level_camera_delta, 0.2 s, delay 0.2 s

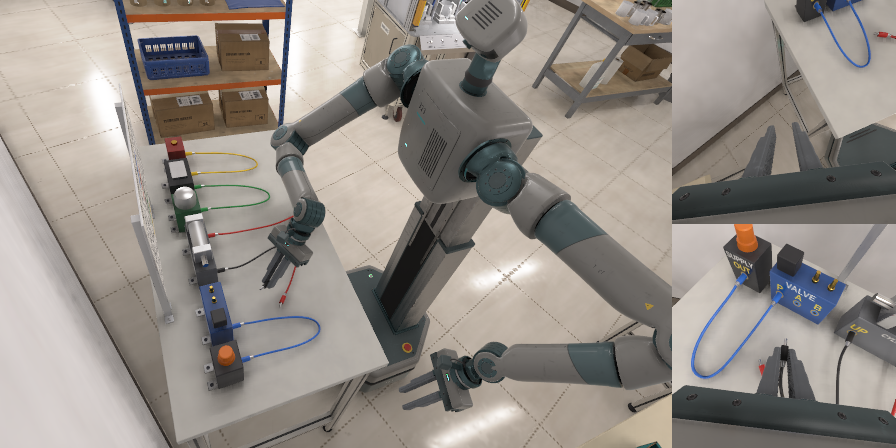R -27 1058 628, -35 87 -35, -70 0 71, 13. L 348 1023 306, -48 87 -6, -13 0 99, 30. Base. Camera 1153, 13 76 63, 99 -16 0

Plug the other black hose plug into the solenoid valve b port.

R451516491501538500494 L500500500 B500500500
